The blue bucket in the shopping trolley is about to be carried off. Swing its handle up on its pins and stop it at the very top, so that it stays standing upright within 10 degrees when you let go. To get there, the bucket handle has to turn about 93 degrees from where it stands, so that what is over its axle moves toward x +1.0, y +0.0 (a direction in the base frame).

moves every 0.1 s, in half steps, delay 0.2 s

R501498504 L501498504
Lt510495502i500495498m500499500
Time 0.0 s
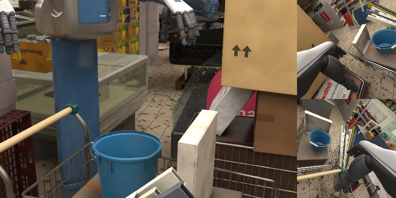C517 R375552578500600501554501416136t521485675i530648677m506649678r482650673l460647646e322407665 L530556648500600501445499584136t521515675i530352677m506351678r482350673l460353646e580529758

Lt552463501i502479490m500487498r500495499l500499499
Lt581420481i505460476m500467494r498483494l496494496
Lt570385452i507452466m500451483r495459479l491486490
Lt513379434i506466473m501450471r494455471l485474478
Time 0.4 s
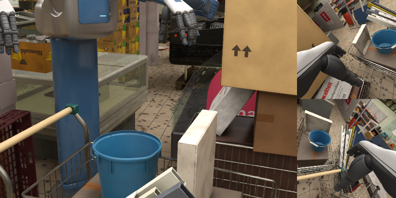C517 R375552578500600501554501416136t521485675i530648677m506649678r482650673l460647646e322407665 L530556648500600501445499584132t557495678i531341673m506343677r482347672l460354646e580529758

Lt474414449m501475482r496473481l487477479
Li501494494m500486487r498486487l492486486
Lt482488495i500498497m500492492r499493493l496494493
Lt494496498m500493493r499494494l498496495
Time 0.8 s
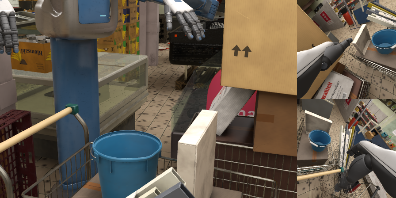C517 R375552578500600501554501416136t521485675i530648677m506649678r482650673l460647646e322407665 L530555648500600501445499584042t590359609i537303646m506290652r476301645l446332629e580529758

L494500501t498499499i501496495l500500499
L483504497498500500500i501495494l500500499
L459514490496502501500l499495494
L437524480493504503500l498493492
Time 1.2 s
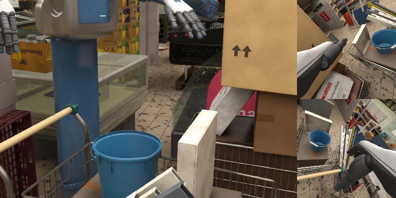C517 R375552578500600501554501416136t521485675i530648677m506649678r482650673l460647646e322407665 L529556647500600501445499584041t579352606i538298640m506282645r475294638l445331628e580529758

L417530473493504503500
L408536469491504504500e465536444
L404542466491504504500l500500499e460538442
L404544468491504504500e459542447
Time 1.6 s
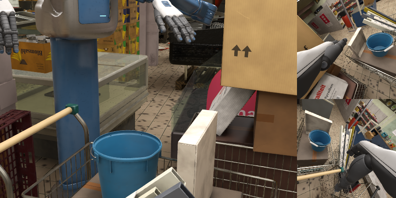C517 R375552578500600501554501416136t521485675i530648677m506649678r482650673l460647646e322407665 L516561642498600496447502585042t579353606i538296637m506282644r475294638l443326623e576534751

L406546467489504506500l500501500e454544450
R501496506 L406550469489504506500l499497495e452548454
L411552470489504506500l499496494e451548459
L411554470489504504500e450550461
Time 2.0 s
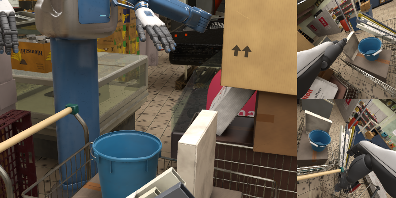C517 R375552578500600501554501416136t521485675i530648677m506649678r482650673l460647646e322407665 L496571634495599490449506586042t579353606i538296637m506282644r475294638l444330627e567542739

L413558470489504504500e446550466
L415562470489504504500e445550470
R501498504 L419568471489504506500e447550478
L421572472489504506500e448552482
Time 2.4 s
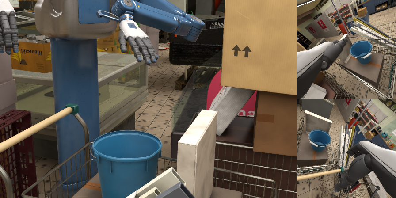C517 R375552578500600501554501416136t521485675i530648677m506649678r482650673l460647646e323407665 L477582627492598484451510587042t579353606i538296637m506282644r475294638l444329626e557552731

L428576475489504504500e449552488
L432580476489504504500e449552491
L439586477489502506500e451552499
L443592480489502506500e452552505
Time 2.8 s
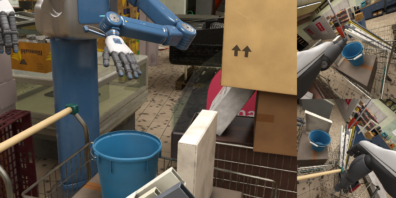C517 R375552578500600501554501416136t521485675i530648677m506649678r482650673l460647646e322407665 L461598620489597478454515587042t579353606i538296637m506282644r475294638l444329626e546561726

L452598483489504504500e458552512
L459602486489504504500e461552518
L471602489489502504500e466548523
L480598494489502506500e470542526
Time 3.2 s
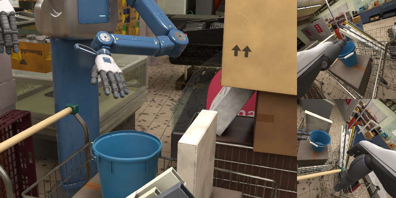C517 R375552578500600501554501416136t521485675i530648677m506649678r482650673l460647646e322407665 L449617615486595473456519588042t579353606i538296637m506282644r475294638l444329626e537571726

L490580500e480534524
L498554502494500503500e487524517
L502526502494500501500
hold
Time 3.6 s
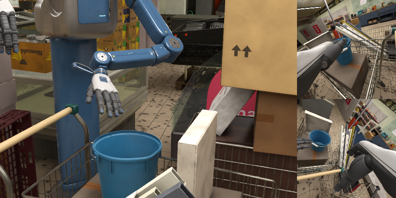C517 R375552578500600501554501416136t521485675i530648677m506649678r482650673l460647646e322407665 L444635613483593468457522588042t579353606i538296637m506282644r475294638l444329626e531580731

hold
hold
hold
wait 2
L503496506
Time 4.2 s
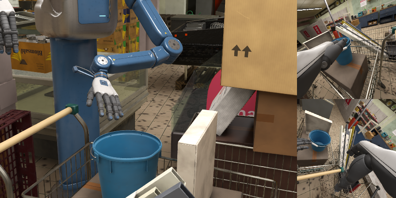C517 R375552578500600501554501416136t521485675i530648677m506649678r482650673l460647646e322407665 L445637613482593466457523587042t579353606i538296637m506282644r475294638l444329626e530582732

hold
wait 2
L500510502
L500526502
L501550504500500502500e485514505
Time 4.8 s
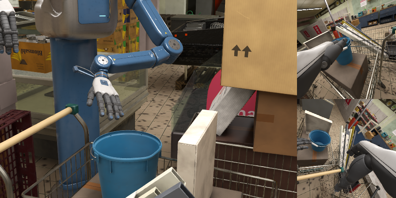C517 R375552578500600501554501416136t521485675i530648677m506649678r482650673l460647646e322407665 L445637613482593466457523587042t579353606i538296637m506282644r475294638l444329626e530582733

L500564502e481516508
L500570502e479518508
L500566502e477520507
L504556501e480518504
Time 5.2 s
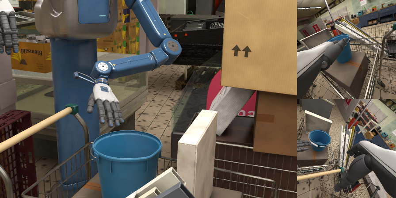C517 R375552578500600501554501416136t521485675i530648677m506649678r482650673l460647646e322407665 L445646613482593467457523587042t579353606i538296637m506282644r475294638l444329626e528584734

L506548499e482514501
L510536490e483506495
L515524483
L518506478
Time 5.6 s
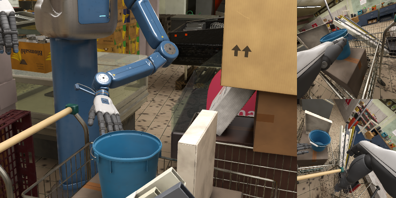C517 R375552578500600501554501416136t521485675i530648677m506649678r482650673l460647646e323407665 L446659612482593467457523587042t579353606i538296637m506282644r475294638l444329626e525588736

L517488480
L510470490
L506462499
L503452504e514484487
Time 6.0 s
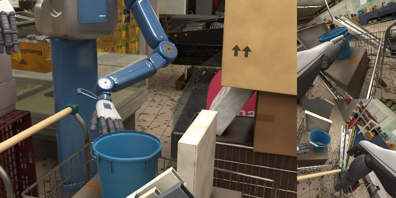C517 R375552578500600501554501416136t521485675i530648677m506649678r482650673l460647646e322407665 L448662608481593467457523587042t579353606i538296637m506282644r475294638l444329626e524587734

L501444504e515478483
L500434502e517476482
L504428497e517474480
L512424488e520470476
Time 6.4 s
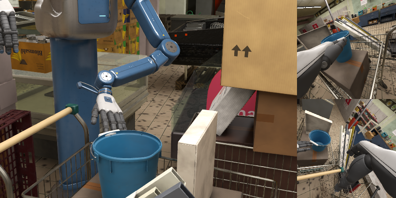C517 R375552578500600501554501416136t521485675i530648677m506649678r482650673l460647646e322407665 L449653607481592467456523587042t579353606i538296637m506283645r475294638l444329626e527584733

L521420473e521462470
L530422464e520458466
L536428454m500498498e518456466
L538438452e514458467
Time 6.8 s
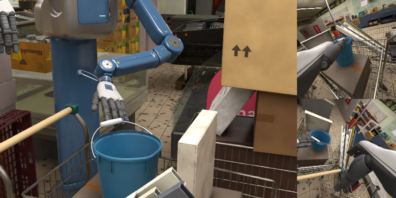C517 R375552578500600501554501416136t521485675i530648677m506649678r482650673l460647646e322407665 L451638605482592466456523587042t579353606i538296637m506283645r475294638l444329626e531579730

L538446452e510462469
L534458457e507468472
L531470461
L528478468
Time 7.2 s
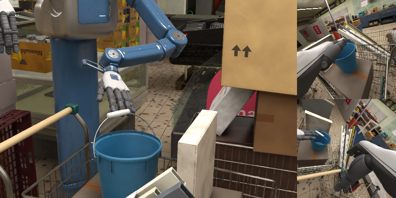C517 R375552578500600501554501416136t521485675i530648677m506649678r482650673l460647646e322407665 L458626594481593467457522587043t579353606i538296637m506281644r475294638l444329626e535570724

L524484475
L517490482m500501501
L510494490
L505496495
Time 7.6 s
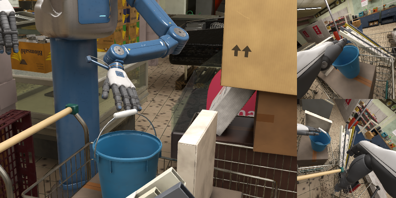C517 R375552578500600501554501416136t521485675i530648677m506649678r482650673l460647646e322407665 L464621587481593467457522587043t579353606i538296637m506281644r475294638l444329626e536566720

hold
hold
hold
L494496513
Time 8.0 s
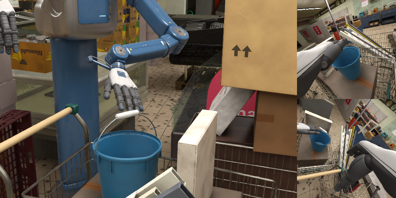C517 R375552578500600501554501416136t521485675i530648677m506649678r482650673l460647646e322407665 L466621585481593467457523587042t579353606i538296637m506282645r475294638l444329626e536565720

L486492523e500498500
L475478539e504498501
L467458549e507496503
L465436552e510490498
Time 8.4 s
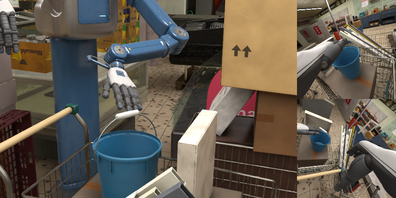C517 R375552578500600501554501416136t521485675i530648677m506649678r482650673l460647646e322407665 L464620587481592466456523587042t579353606i538296637m506282645r475294638l444329626e536566720

L470418545e510478490
L478414535e511470484
L485420525e508468480
L491438516
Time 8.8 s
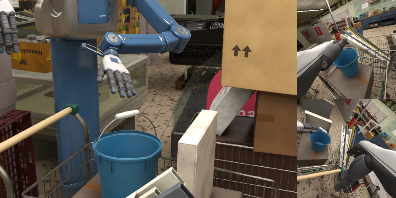C517 R375552578500600501554501416136t521485675i530648677m506649678r482650673l460647646e323407665 L457607596482592465456524587042t579353606i538296637m506282645r475294638l444329626e539564721

L494458509
hold
L499492504
hold
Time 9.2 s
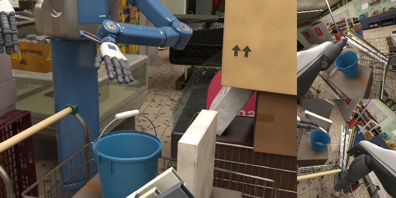C517 R375552578500600501554501416136t521485675i530648677m506649678r482650673l460647646e323407665 L455596599482592466456523587042t579353606i538296637m506282645r475294638l444329626e540560719

L501496504
hold
hold
hold
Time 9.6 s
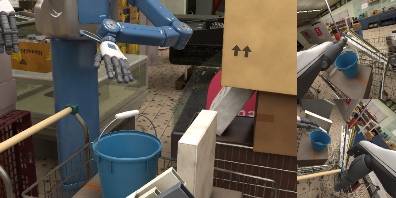C517 R375552578500600501554501416136t521485675i530648677m506649678r482650673l460647646e322407665 L455596599482592467457523587042t579353606i538296637m506282645r475294638l444329626e540560719

hold
hold
hold
hold
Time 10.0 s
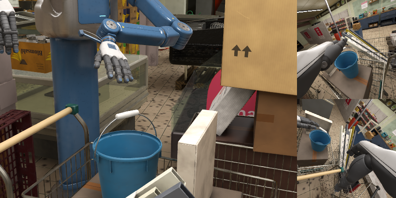C517 R375552578500600501554501416136t521485675i530648677m506649678r482650673l460647646e322407665 L455596599482592467457523587042t579353606i538296637m506282645r475294638l444329626e540560719

done
